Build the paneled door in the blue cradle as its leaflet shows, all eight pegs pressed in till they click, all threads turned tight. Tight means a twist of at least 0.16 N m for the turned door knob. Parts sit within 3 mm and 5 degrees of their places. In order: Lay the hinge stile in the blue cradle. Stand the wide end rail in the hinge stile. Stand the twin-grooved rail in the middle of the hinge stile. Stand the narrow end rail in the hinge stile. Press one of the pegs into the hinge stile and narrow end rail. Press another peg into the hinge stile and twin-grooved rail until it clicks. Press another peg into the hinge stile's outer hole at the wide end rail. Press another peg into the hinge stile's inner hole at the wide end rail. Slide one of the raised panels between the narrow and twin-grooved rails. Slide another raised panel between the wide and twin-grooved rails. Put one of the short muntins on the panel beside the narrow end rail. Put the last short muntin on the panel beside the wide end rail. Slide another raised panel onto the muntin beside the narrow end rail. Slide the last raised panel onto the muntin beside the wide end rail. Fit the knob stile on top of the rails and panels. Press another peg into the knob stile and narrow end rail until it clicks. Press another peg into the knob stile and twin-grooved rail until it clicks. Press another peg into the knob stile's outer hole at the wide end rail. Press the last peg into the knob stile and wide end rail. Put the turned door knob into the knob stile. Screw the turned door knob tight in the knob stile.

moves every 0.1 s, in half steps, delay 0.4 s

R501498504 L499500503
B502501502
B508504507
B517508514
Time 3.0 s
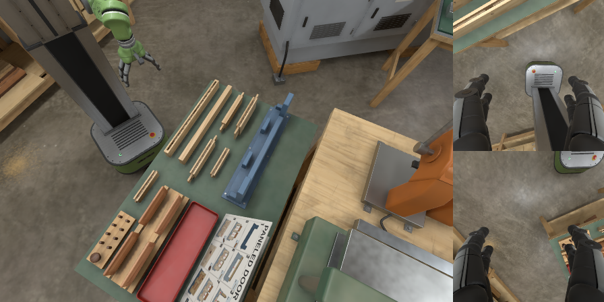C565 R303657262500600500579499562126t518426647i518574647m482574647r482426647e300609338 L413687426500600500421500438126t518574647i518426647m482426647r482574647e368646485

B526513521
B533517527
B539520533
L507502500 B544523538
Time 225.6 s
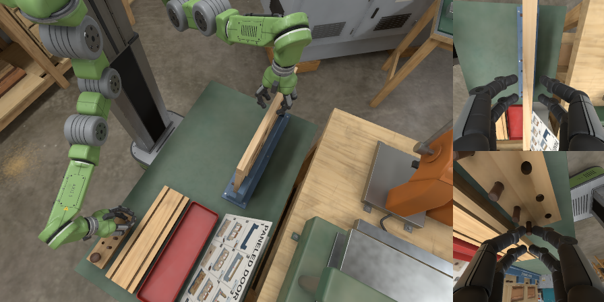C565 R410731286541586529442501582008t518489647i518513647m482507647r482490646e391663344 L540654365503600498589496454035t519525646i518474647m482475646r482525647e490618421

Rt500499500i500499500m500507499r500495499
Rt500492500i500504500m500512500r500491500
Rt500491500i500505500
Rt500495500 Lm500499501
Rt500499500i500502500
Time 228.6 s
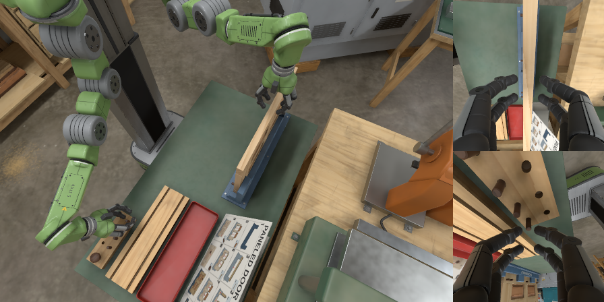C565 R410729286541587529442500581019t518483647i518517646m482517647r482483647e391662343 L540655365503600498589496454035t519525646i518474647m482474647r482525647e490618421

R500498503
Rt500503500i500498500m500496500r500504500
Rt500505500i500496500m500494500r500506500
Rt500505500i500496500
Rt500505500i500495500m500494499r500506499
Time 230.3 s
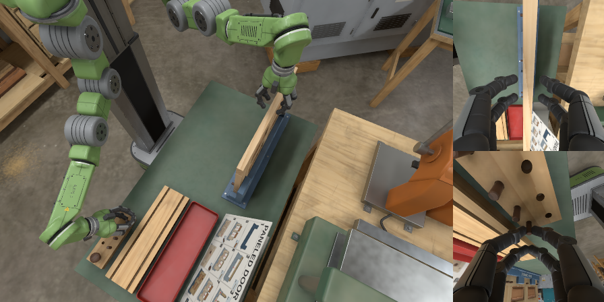C565 R410731286541587529442500582005t518491646i518512646m482506645r482495645e391663344 L540655365503600498589496454035t519525646i518474647m482474647r482525647e490618421

R500456503
R498446504
R497452503
R500466503500500500500
R500480503
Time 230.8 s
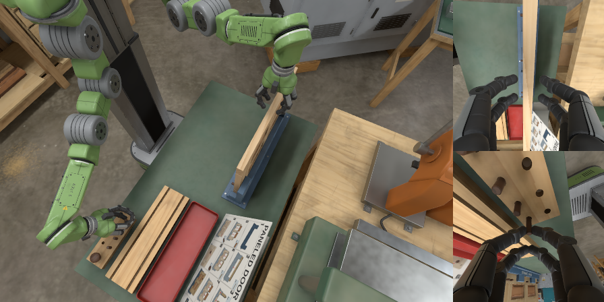C565 R410727286541587529442500582005t518491646i518512646m482506645r482495645e391662344 L540655365503600498589496454035t519525646i518474647m482474647r482525647e490618421

hold
hold
hold
R511496507499496498500 L504498515500500497500
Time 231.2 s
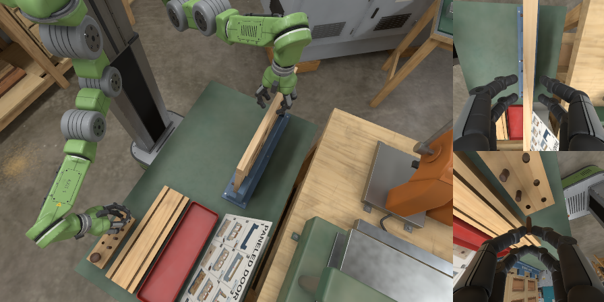C565 R410719286541587529442500582005t518491646i518512646m482506645r482495645e391658345 L540655365503600498589496454035t519525646i518474647m482474647r482525647e490618421

R524494514495492497500 L508498529502500493500
R544490523491488495500 L513500548501500489500
R562488532488482492500 L517500566500502484500
R578484540486478489500 L519500585501502482500
R590482545483476485500 L517502597501500479500
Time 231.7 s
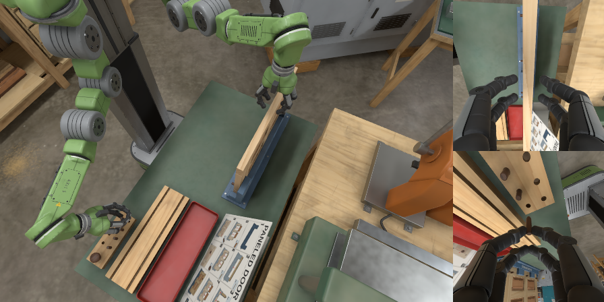C565 R410718286540587529442500581005t518491646i518512646m482506645r482495645e392657345 L540655365504600498588496454035t519525646i518474647m482474647r482525647e490618422

R593482548482474487500 L510506605502500480500
R594482550480472485500e522530546 L504510607502500483500e482522535
R594480553480472485500 L501514607499500486500
R592478554479474486500 L497522605497500487500
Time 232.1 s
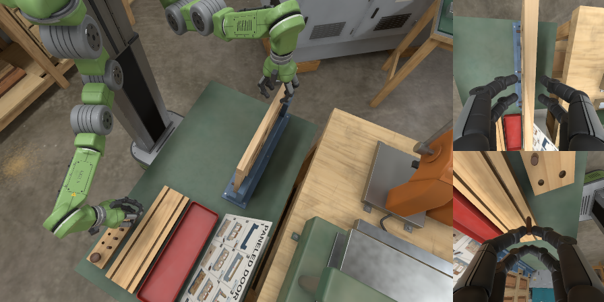C565 R424716292542587527432511573005t518491646i518512646m482506645r482495645e396660353 L544655378515599498587486453035t519525646i518474647m482474647r482525647e486625430

R589474556479474486500 L496526603500500490500
R589476559479474486500 L498536602501500494500
R586474562477476485500 L502544598499500496500
R584474566476476486500 L507554595500500497500
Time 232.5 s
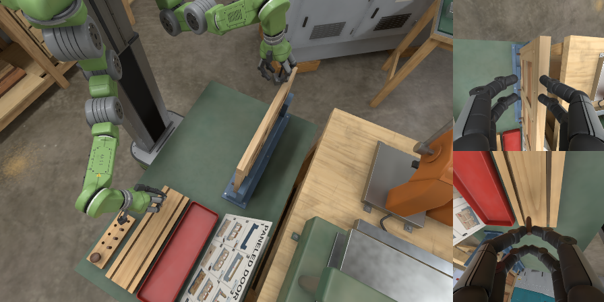C565 R445713302545586523421527555005t518491646i518512646m482506645r482495645e401665364 L546657400528596498584474453035t519525646i518474647m482474647r482525647e478636445

R579472570476476486500 L510560589503500497500
R576472572474476487500 L514562584
R573470575474476487500 L515564583504498499500
R572470576474476487500 L517566581504498499500
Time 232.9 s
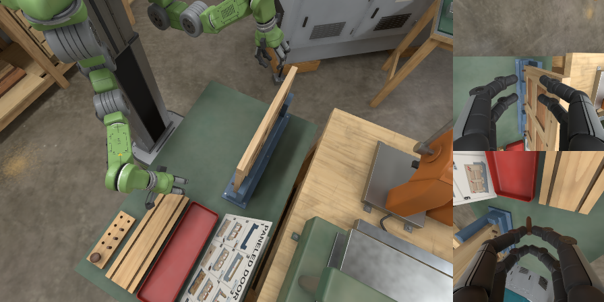C565 R464707314549585517416542533005t518491646i518512646m482506645r482495645e403670373 L546664421534594495582468453035t519525646i518474647m482474647r482525647e472650458

R568470578473478489500 L517566581507500499500
R564470582470478488500 L517564581508500501500
R563470585470478488500 L515562583511500501500
R561470585471480490500 L513556580511500501500
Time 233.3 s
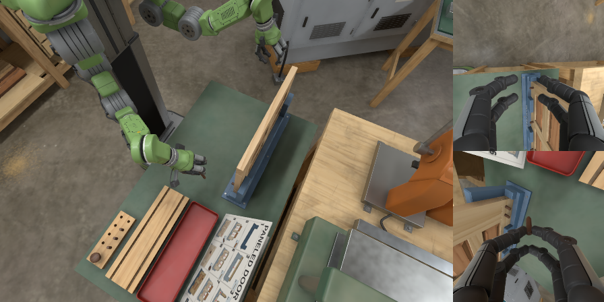C565 R481701329554584510416553508005t518491646i518512646m482506645r482495645e404679379 L549677440536593497582467453035t519525646i518474647m482474647r482525647e467660466

R559472586471482490500 L509548572511498501500
R559472586470482488500 L506538562510498500500
R559472589470482488500 L502528544509500498500
R558472587468482490500 L500518528507500499500
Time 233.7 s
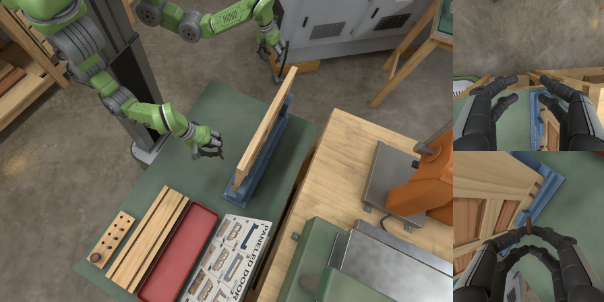C565 R496695347559581501421558482005t518491646i518512646m482506645r482495645e403682384 L553691457535594502582471451035t519525646i518474647m482474647r482525647e465668472

R558474587468482490500 L500506516
R558476587470484491500
R559474586468484492500
R562474586467484491500
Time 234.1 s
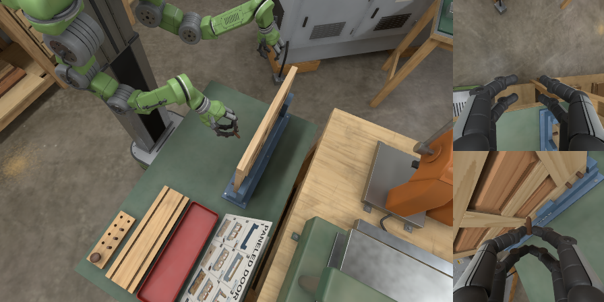C565 R509689365565575491429557459005t518491646i518512646m482506645r482495645e405682387 L555701471534594509582474450035t519525646i518474647m482474647r482525647e463671474

R562476586467486491500
R562476586467486494500
R561476582467486494500
R561478579468488492500
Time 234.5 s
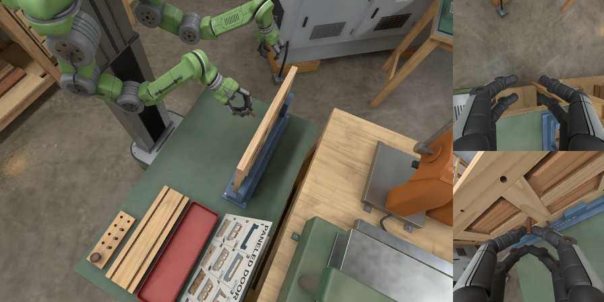C565 R523684383571568482438548438005t518491646i518512646m482506645r482495645e413681391 L556701473534593510583475449035t519525646i518474647m482474647r482525647e463672475

R554482570472490494500
R545482559476492496500
R533486540482494497500
R520492525487496497500
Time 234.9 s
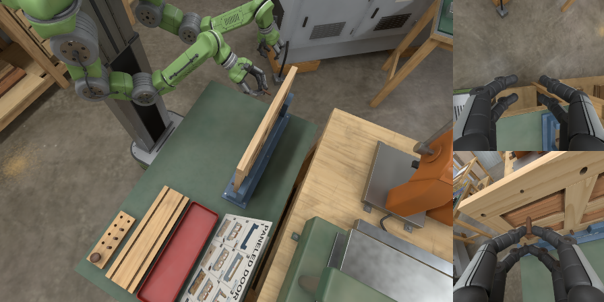C565 R535679400575560474446535423005t518491646i518512646m482506645r482495645e424678399 L556701473534593510583475449035t519525646i518474647m482474647r482525647e463672475

R508496509
hold
R497500497
hold
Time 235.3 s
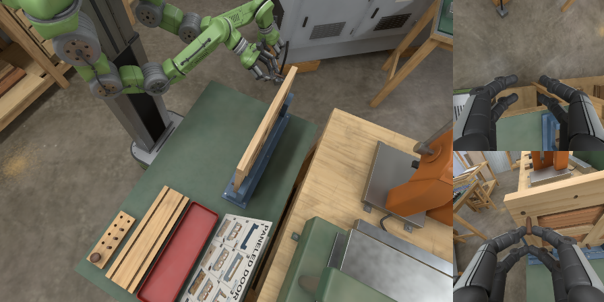C565 R548675415579551467453519414005t518491646i518512646m482506645r482495645e433674407 L556702473534593510583475449035t519525646i518474647m482474647r482525647e463672475

hold
hold
R497498497 L497498497
R496498495 L498498494
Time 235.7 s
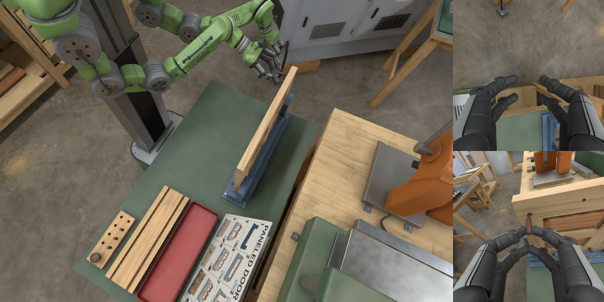C565 R549674416580550467453517413005t518491646i518512646m482506645r482495645e434673407 L556701473534593510583475449035t519525646i518474647m482474647r482525647e463672475

hold
R496498498
hold
hold
hold
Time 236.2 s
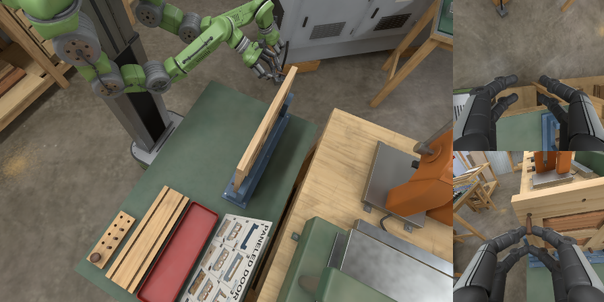C565 R549674416580550467454517413005t518491646i518512646m482506645r482495645e434673407 L556702472534593510583475449035t519525646i518474647m482474647r482525647e463672474

R500500497
R503500495
R505500493
R506498495
R508498494
R508498494
